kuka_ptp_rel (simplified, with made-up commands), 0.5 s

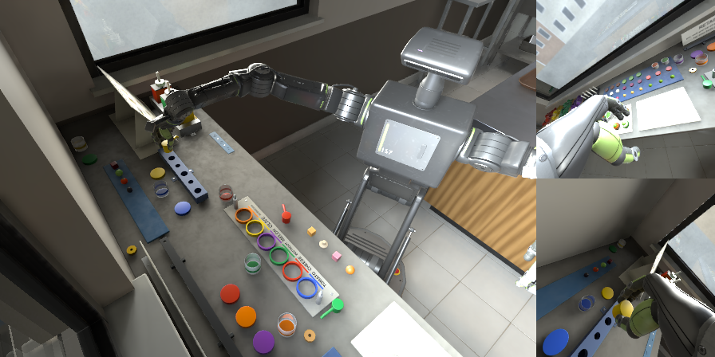R joints 123 64 -123 55 66 -89 79, 463 -689 239, 0 -1 -100, -6 -100 1, 19, tips 15 29 124, 26 61 125, 7 66 125, -10 44 55, -22 42 51. L joints 144 73 -109 113 93 -85 39, 422 330 346, 1 1 -100, -100 0 -1, 59, tips 15 -10 124, 24 -84 126, 7 -84 125, -10 -40 66, -21 -39 59. Torso joints 450. Base. Camera 983 45 962, -58 -36 -73, -54 84 1

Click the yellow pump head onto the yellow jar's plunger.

R: PTP_REL {A1 -1.25, A2 -1.46, A3 0.48, A4 -4.69, A5 0.72, A6 0.70, A7 -1.39}
R: GRIP(5.1)
R: SET_thumb({thumb_x -0.7, thumb_y -11.5, thumb_z 7.8})
R: SET_index({index_x 0.2, index_y 5.0, index_z 1.8})
R: SET_middle({middle_x -0.1, middle_y 5.8, middle_z 3.2})
L: GRIP(58.9)
